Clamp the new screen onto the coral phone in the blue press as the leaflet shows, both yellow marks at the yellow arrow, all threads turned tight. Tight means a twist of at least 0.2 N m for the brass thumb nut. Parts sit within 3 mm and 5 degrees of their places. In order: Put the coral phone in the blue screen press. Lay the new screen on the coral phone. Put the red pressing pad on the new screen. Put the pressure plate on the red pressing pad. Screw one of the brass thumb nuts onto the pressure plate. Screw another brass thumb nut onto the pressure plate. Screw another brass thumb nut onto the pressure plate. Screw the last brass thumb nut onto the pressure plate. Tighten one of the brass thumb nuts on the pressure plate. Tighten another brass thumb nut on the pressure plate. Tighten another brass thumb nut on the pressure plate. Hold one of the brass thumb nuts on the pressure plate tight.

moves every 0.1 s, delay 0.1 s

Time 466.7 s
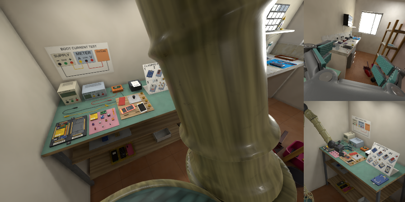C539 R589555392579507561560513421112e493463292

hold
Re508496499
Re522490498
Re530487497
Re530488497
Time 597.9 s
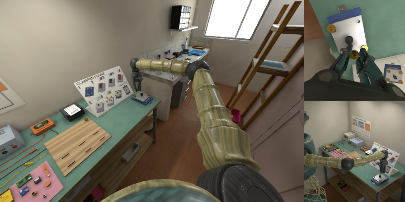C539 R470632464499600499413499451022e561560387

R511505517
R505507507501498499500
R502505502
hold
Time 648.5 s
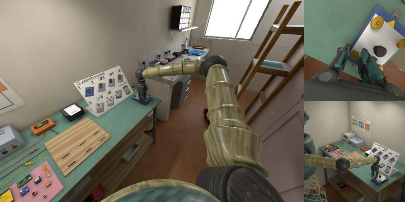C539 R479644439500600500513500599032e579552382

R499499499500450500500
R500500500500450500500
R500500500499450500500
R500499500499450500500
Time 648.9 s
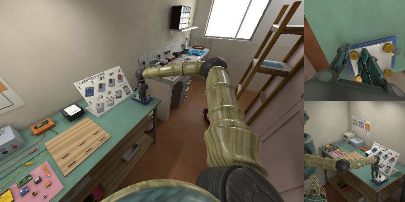C539 R479644439500600501440499580032e579554382

R500500499500450500500
R499500499500449500500e502509501
R499499499500450500500
R500500500500450500500
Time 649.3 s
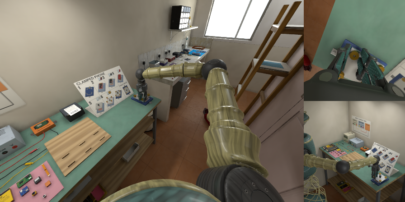C539 R479643439500600500400500505032e581557382

R500499499500450500500
R499499499500451500500
R499500500500458500500
R499500500500469500500
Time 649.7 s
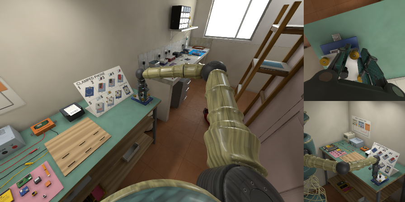C539 R479643439500600500417500444032e581559383

R499499499500483500500
R500499499
hold
R500500500500500500481
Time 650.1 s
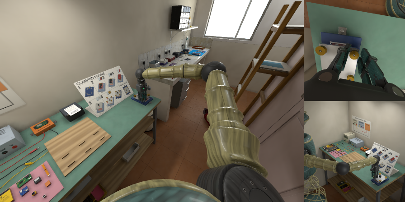C539 R479643439500600500431500427032e581559383

hold
R499499499
hold
R499499499500503500500
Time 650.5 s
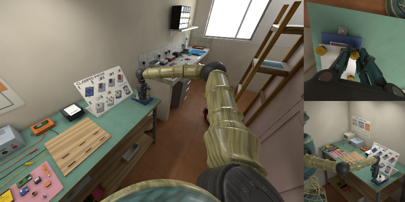C539 R479644439500600500432500427022e581559382

R499499499500515500500
R499499499500529500500
R499499499500540500500
R499499499501547500500e500499500
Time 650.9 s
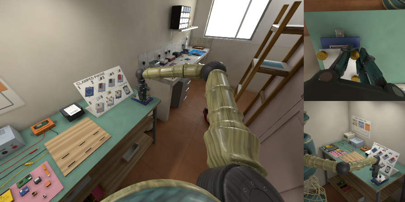C539 R479644439500600500408499460022e581558382

R499499499501550500500
R499499499500551500500
R499499499500551500500
R499499499500550500500
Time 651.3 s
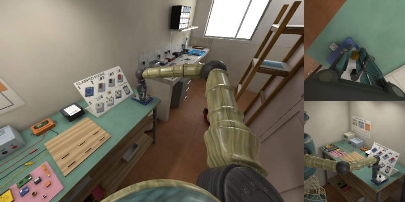C539 R479644439500600500404500526022e580556382

R499499499500550500500
R499499499500551500500
R499499500500551500500
R499499500500551500500
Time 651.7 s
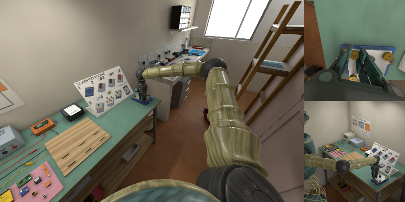C539 R479644439500600500450500586022e579553382

R499499500500551500500e498497500
R499499500500551500500
R499499500500551500500
R498499500500551499500
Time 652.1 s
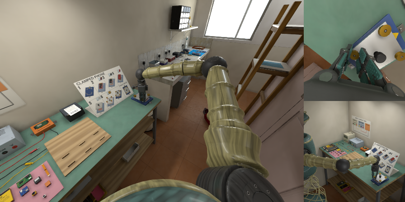C539 R479644439500600500525500597022e578551382

R498499500500550499500
R499499500501550500500
R499499500501551500500
R499499500501551500500
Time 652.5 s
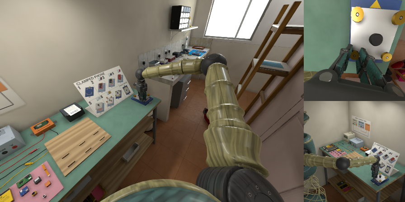C539 R479644439500600499586500551022e577548382

R499499500501550499500e498495499
R499499500501551499500
R499499500501551499500
R499499500500551499500
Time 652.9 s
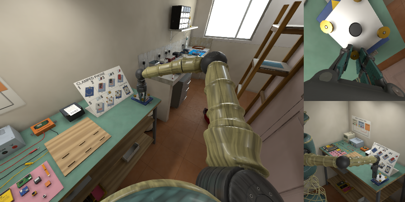C539 R478644439500600500594500466022e575545381

R499499500500550499500
R499499500500550499500
R500499500500551499500
R500499500500551499500
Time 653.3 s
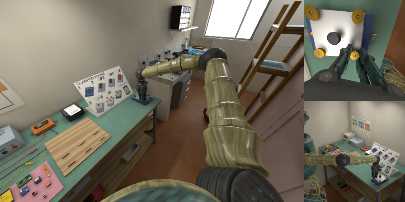C539 R478644439500600499552500415022e573541381

R500500500500551499500
R499499499500544499500
R499499499500535499500
R499499499500522499500
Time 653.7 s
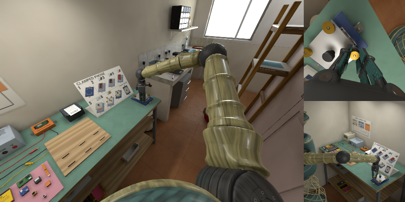C539 R479644439499600499478499402022e570536380

hold
hold
R500499499500500500510
R500499499500500500509
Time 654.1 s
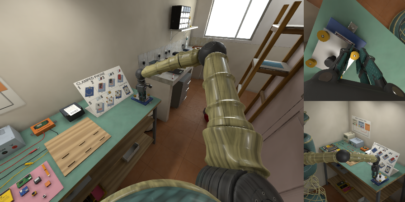C539 R479644439500600499471499404025e570535379

hold
hold
R500500500500499500500
R500500500500490500500
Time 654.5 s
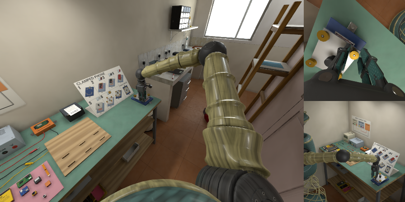C539 R479644439500600499471499404031e570535379

R499500500500478500500
R499500499500467500500e506510502
R500500499500458500500
R500500500500454500500
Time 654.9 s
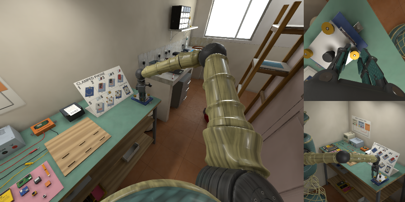C539 R479644439500600499511499401031e572539380

R500499500500453500500
R499499499500453500500
R499499499500454500500
R500499500500453500500
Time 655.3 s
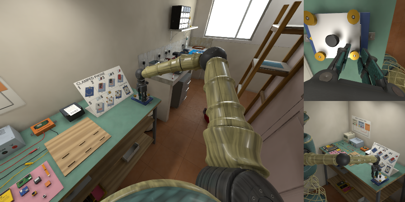C539 R478644439500600500573499432031e574543381

R500500500500452500500
R500500499500453500500
R500500499500454500500
R499499499500459501500e506510501
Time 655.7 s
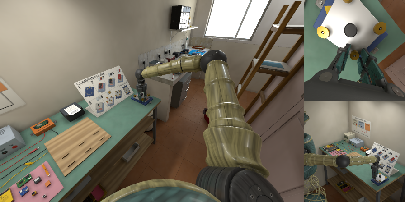C539 R479644439501600500600499498031e576546381

R499500500500468500500
R500500500500481500500
hold
R500499499500499500500
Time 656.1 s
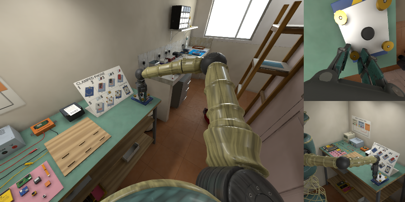C539 R479644439500600500593500538031e577548381

R500499499500500500482
hold
hold
hold
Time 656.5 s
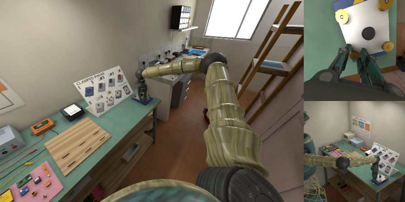C539 R479644439500600500593500538023e577548381

hold
R499500500500506500500
R499500500500514500500
R499500500500522500500
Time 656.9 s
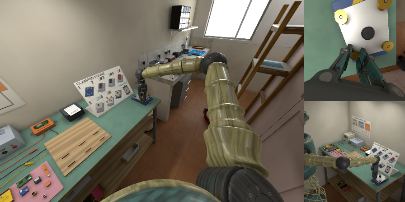C539 R479644439500600500596500529022e576548382

R499500500500528500500
R499500500500530500500
R499500500500531500500
R499500500500531500500
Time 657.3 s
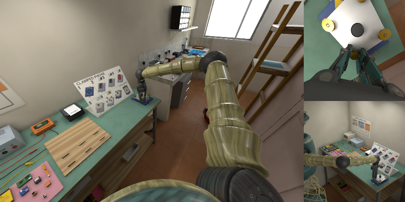C539 R479644439500600500599500485022e575545381

R499500500500531500500
R499500500500531500500
R499500500500530500500
R499499500500531500500e498497500
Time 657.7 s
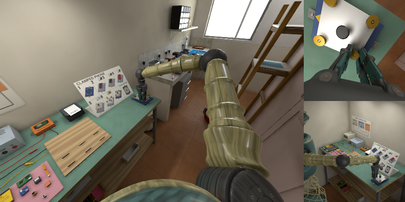C539 R479644439500600500585500447022e574543381

R499499499500531500500
R499499500500531500500
R499499500501531499500
R499499500501531499500
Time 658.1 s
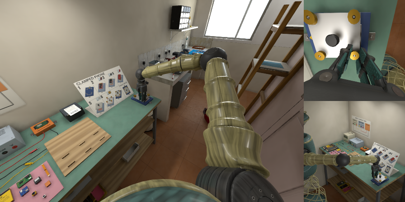C539 R479644439500600499546500411022e573541381

R499499500500531500500
R499499500500531500500
R499499500501531500500
R499499500501528500500
